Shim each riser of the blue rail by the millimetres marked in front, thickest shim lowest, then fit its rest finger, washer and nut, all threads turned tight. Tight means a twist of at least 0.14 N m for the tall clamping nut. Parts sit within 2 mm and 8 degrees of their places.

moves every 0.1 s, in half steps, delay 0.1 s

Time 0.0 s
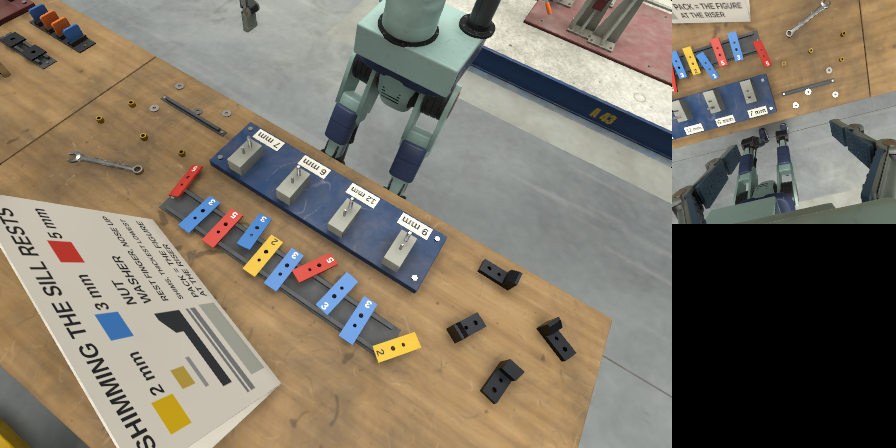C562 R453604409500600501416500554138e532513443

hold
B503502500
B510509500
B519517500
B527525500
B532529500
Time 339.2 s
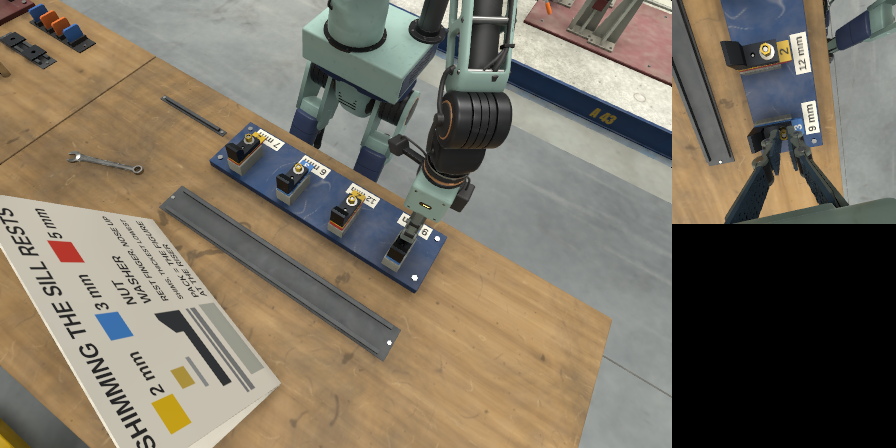C562 R545649327500600500566500575012e541527399

R498500499500566500500
R498500499500522500510
hold
hold
hold
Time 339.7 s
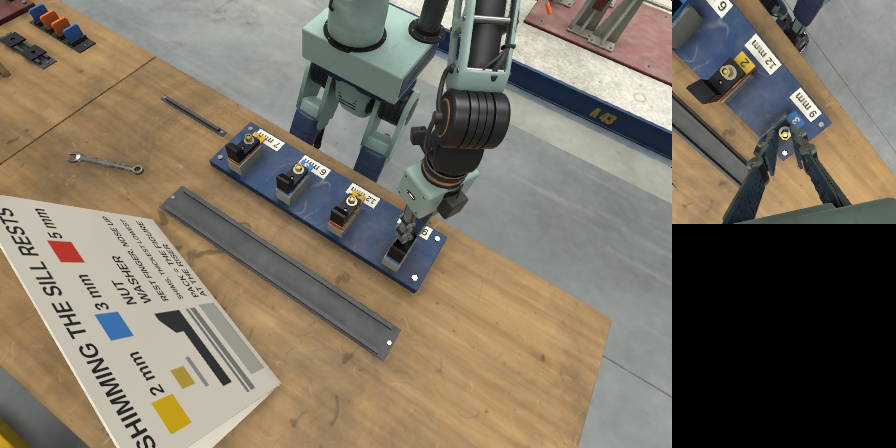C562 R545649326500600500585500552023e543527399

R502500501500492500500
R502500501500452500500
R500500500500408500500
R498500499499388502500
R500500500499384502500
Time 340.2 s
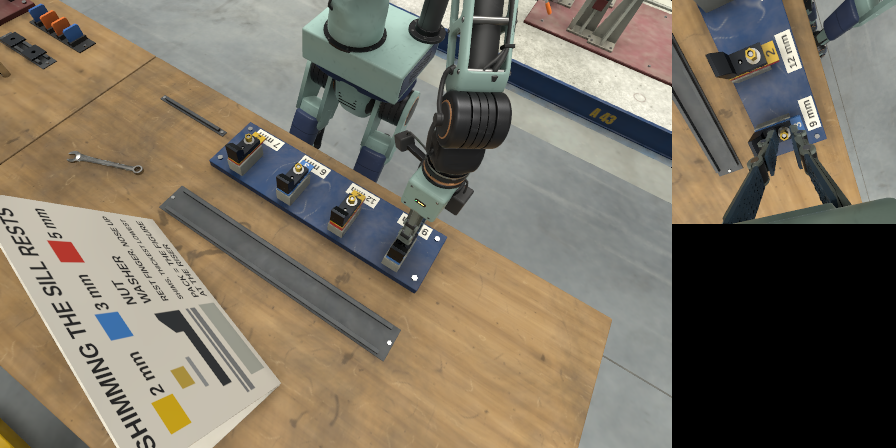C562 R545649326500600500544500590023e539527398

R502500501500382500500
R500500500500382500500
R498500499500384500500
R500500500499384502500
R500500500499384502500
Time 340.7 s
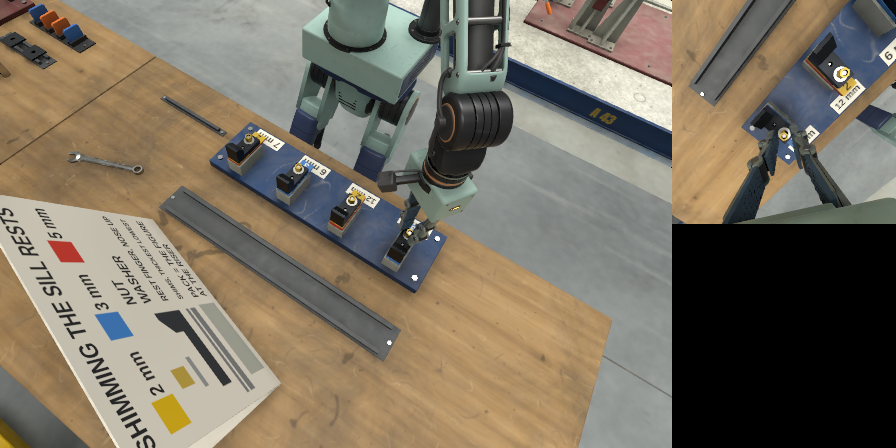C562 R545649326500600500441500580023e531526396

R500500500500384500500
R500500500500384500500
R500500500500384500500
R499500502500382500500
R500500500499384502500
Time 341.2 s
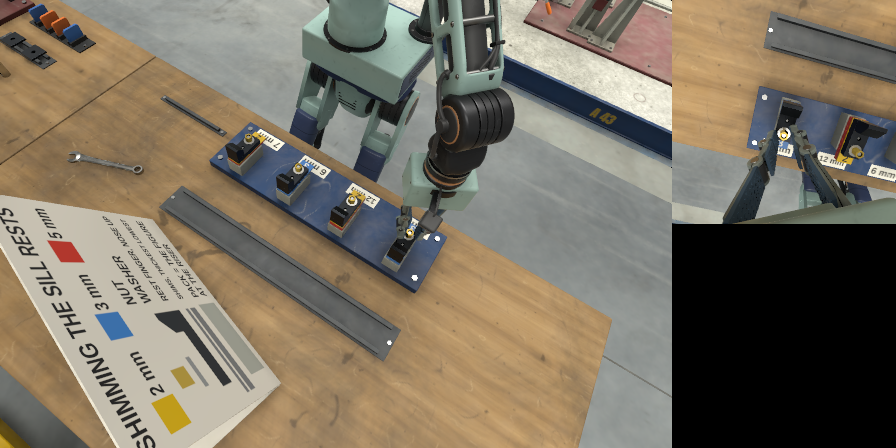C562 R545649326500600500401500484023e522527395

R500500500499384502500
R500500500500384500500
R500500500500386500500
R500502500499384502500
R500502500501384503500
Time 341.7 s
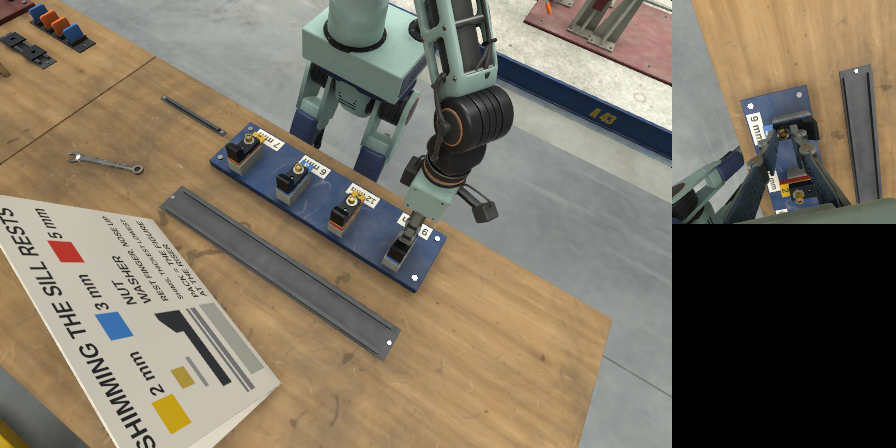C562 R545649326500600499468499405023e514529393

R500500500502384501500e460516487
R500500500500384500500
R500500500500384500500
R500500500500384500500
R500500500500394500500
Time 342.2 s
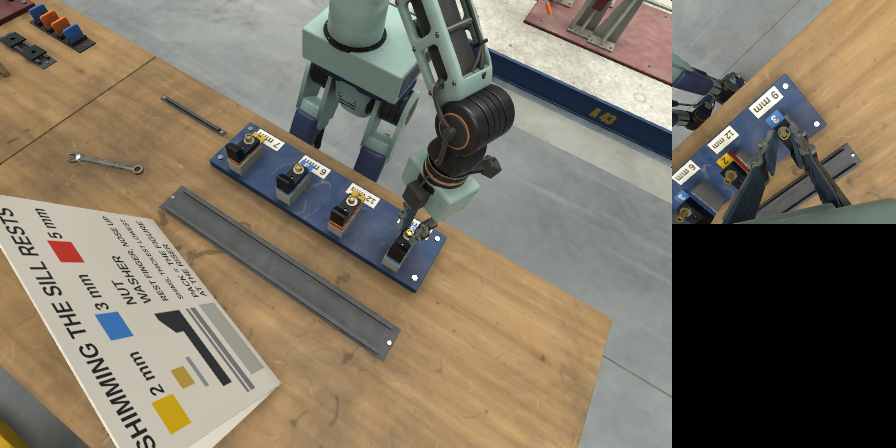C562 R546649326500600500569500428023e504533390

R500502500500432500500
R500500500500476500500
R500500500500496500500
hold
R500500500500502500484
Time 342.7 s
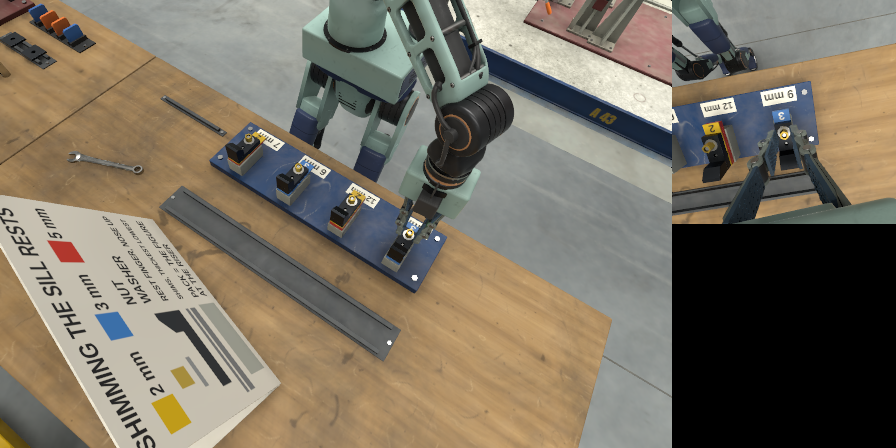C562 R545649326500600500588499452023e501535389

hold
hold
hold
hold
hold
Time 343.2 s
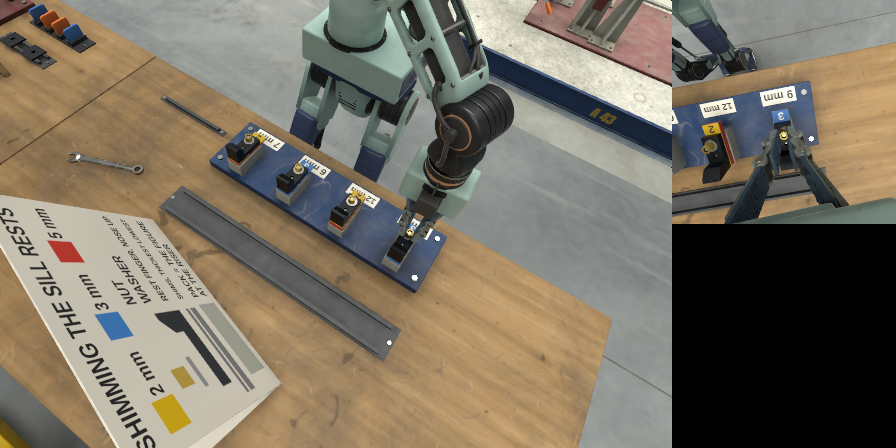C562 R546649326501600500588499452012e501534389

R499500502500508500500
R499500502500548500500
R499500502500592500500
R500500500500616500500
R500500500500620500500
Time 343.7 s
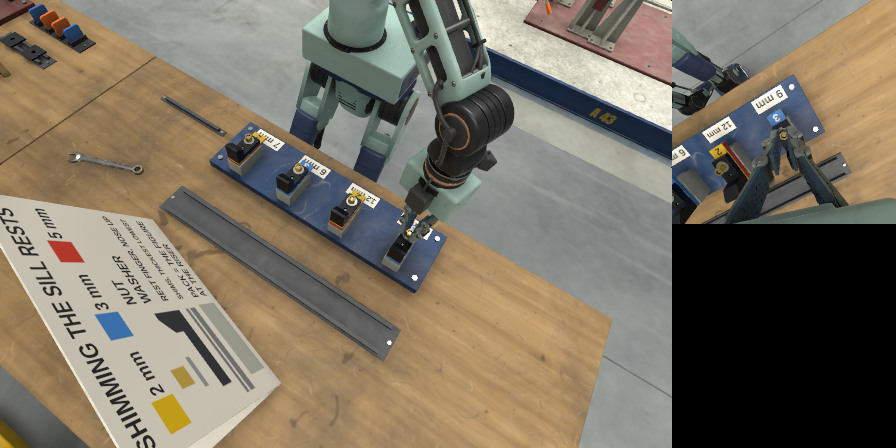C562 R546649326500600500548500412012e506532391

R500500500500620500500
R500500500500618500500
R500500500501618498500
R500500500501618498500
R500500500500618500500
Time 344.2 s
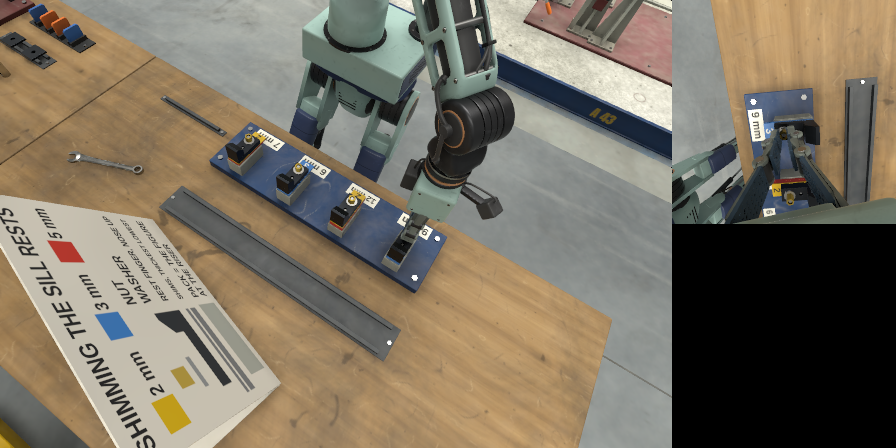C562 R545649327500600500442500419012e516528393

R500500500500618500500
R500500500500618500500
R498500499500616500500
R498500499501618498500
R498500499501618498500
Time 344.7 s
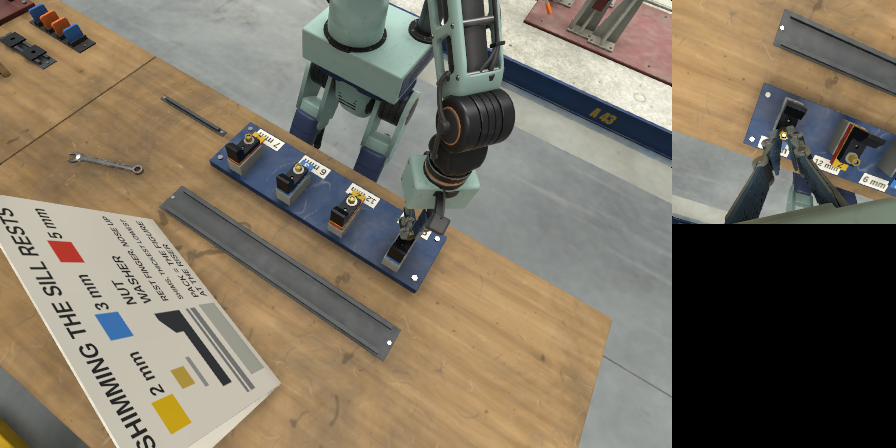C562 R545649327500600500404500526012e525527395

R498500499500618500500
R498500499500618500500
R498500499500618500500
R498500499500616500500
R498500499500606500500
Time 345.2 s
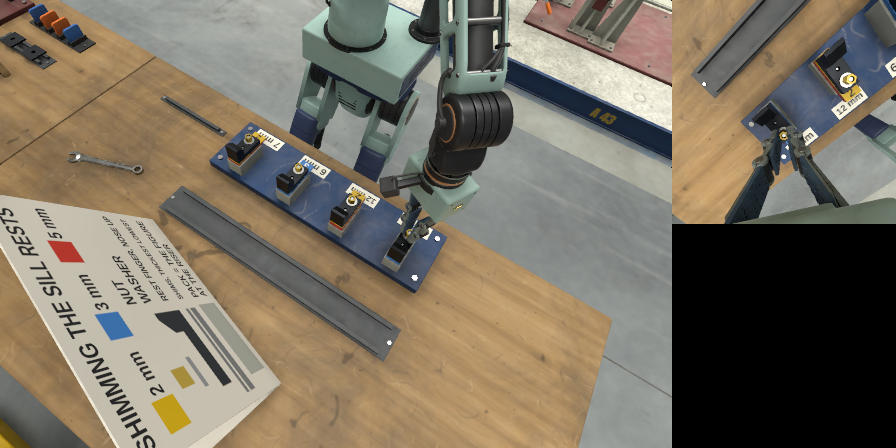C562 R545649327500600500469500595012e533527397

R498500499500594500500
R498500499500572500500
R498500499500550500500
R498500499500528500500
hold
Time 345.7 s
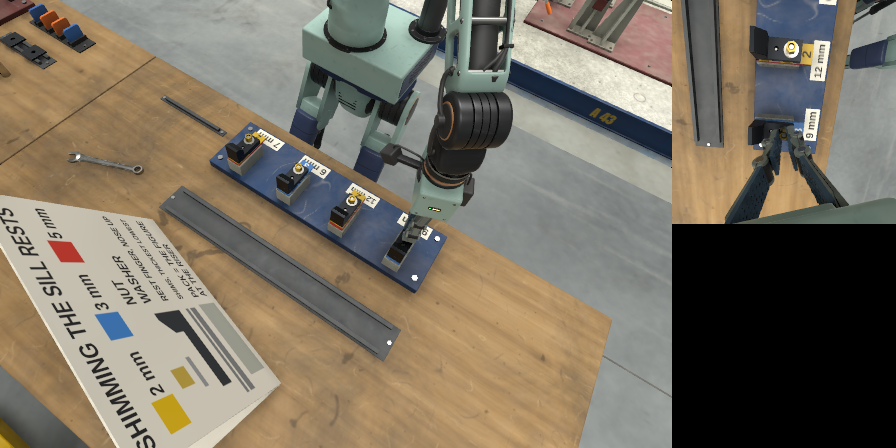C562 R545649326500600500526500597012e537527398

hold
R498500499500502500512
hold
hold
hold
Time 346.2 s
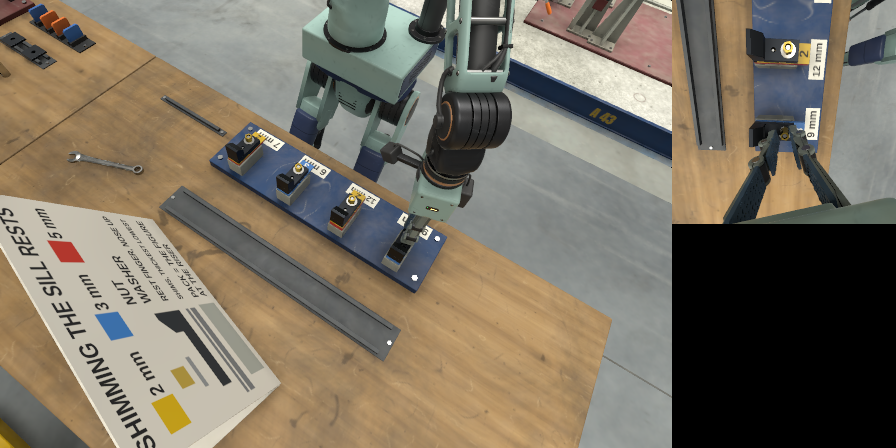C562 R545649326500600500527500596024e537527398

R502498501
R502492501
R500482500
R501466503
R502450505
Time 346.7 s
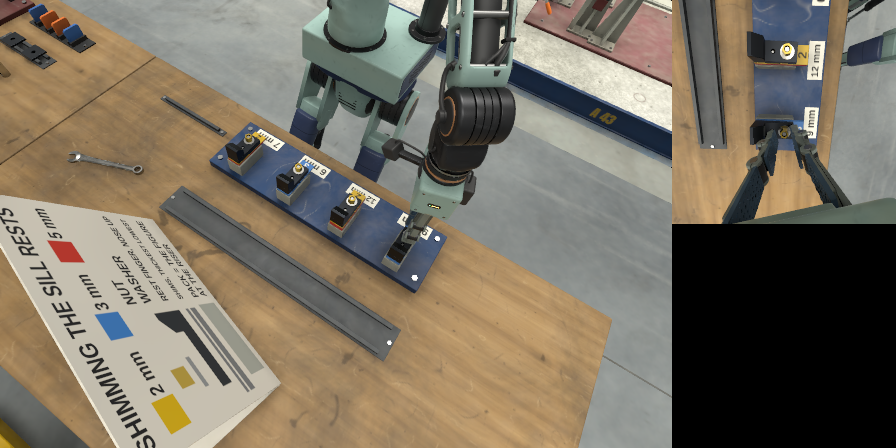C562 R545645327500600500528500596024e537525400

R509436515
R515428521
R520424530
R521428533
R517446527
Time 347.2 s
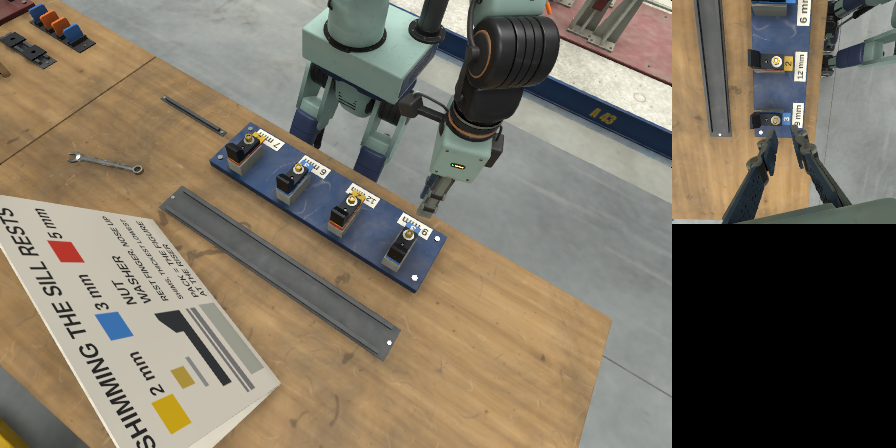C562 R549626333500600499528501596024e535518412

R511466515
R506486507
hold
hold
hold
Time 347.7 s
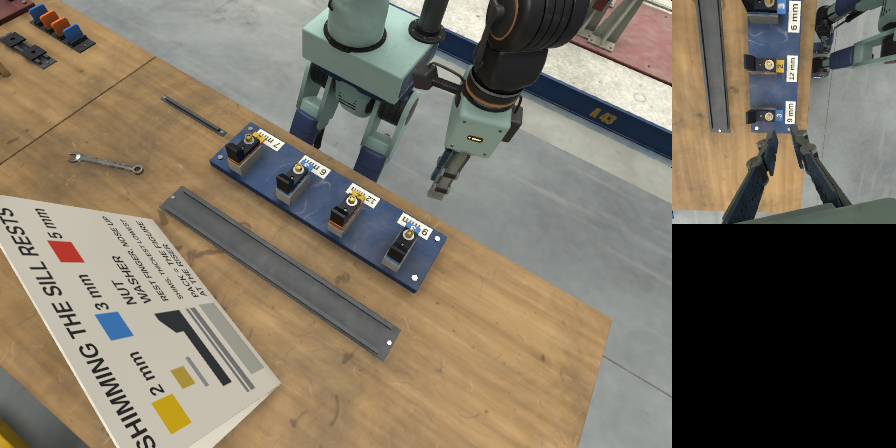C562 R551622335500600500528500596024e534517415

R500500500
hold
hold
hold
hold
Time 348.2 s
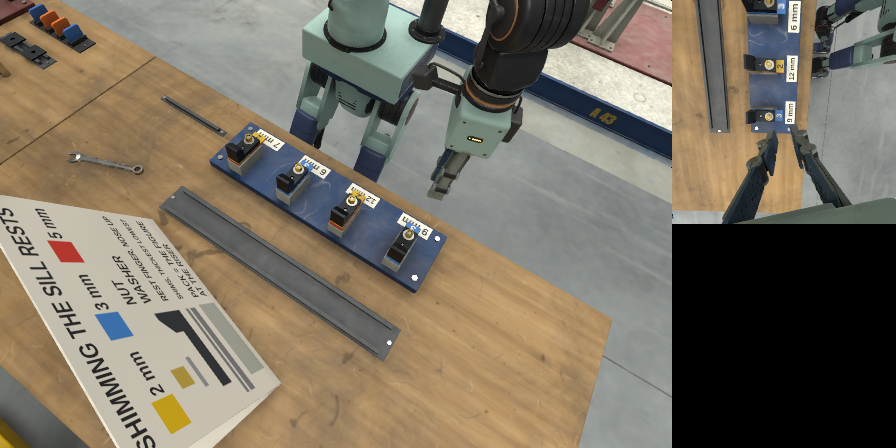C562 R551622335500600500528500596024e534517415

hold
hold
hold
hold
hold
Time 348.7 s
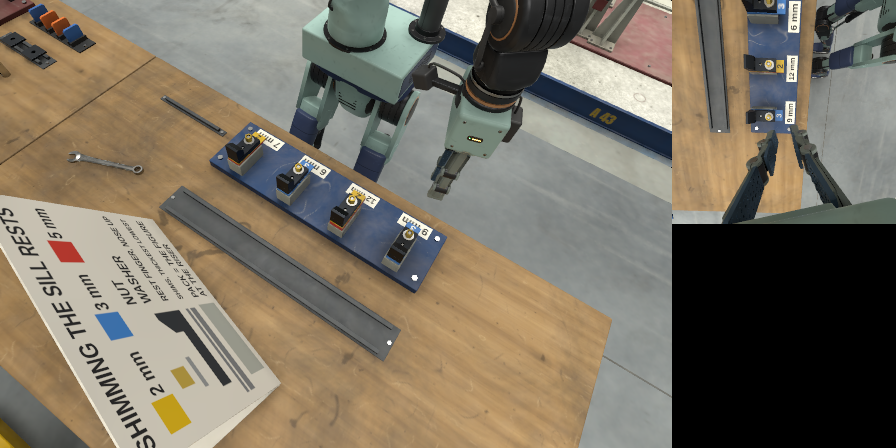C562 R551622335500600500528500596024e534517415

done
